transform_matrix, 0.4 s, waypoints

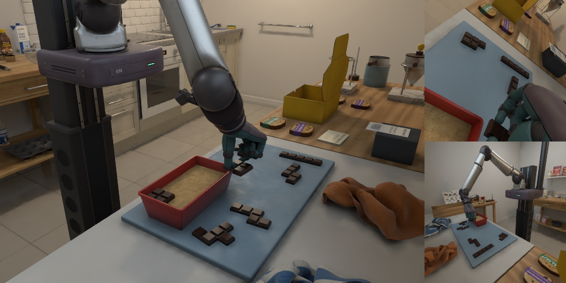R 536 -41 84, 1 0 -100, 7 100 0, 10, tips 18 30 107, 18 63 108, 6 45 62, -10 42 56, -22 42 51. Base. Camera 869 -644 450, -51 76 -40, 83 56 1
matrix: -0.998 0.068 0.006 0.536 0.068 0.998 -0.005 -0.041 -0.007 -0.004 -1.000 0.084; gripper: 0.010; thumb: 0.018 0.030 0.107; index: 0.018 0.063 0.108; middle: 0.006 0.045 0.062; ring: -0.010 0.042 0.056; little: -0.022 0.042 0.051
base: 0.000 0.000 0.000

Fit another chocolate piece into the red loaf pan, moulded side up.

matrix: -0.781 0.625 0.007 0.509 0.625 0.781 -0.007 -0.067 -0.010 -0.001 -1.000 0.127; gripper: 0.000; thumb: 0.019 0.035 0.104; index: 0.019 0.056 0.105; ring: -0.011 0.042 0.056; little: -0.021 0.041 0.051
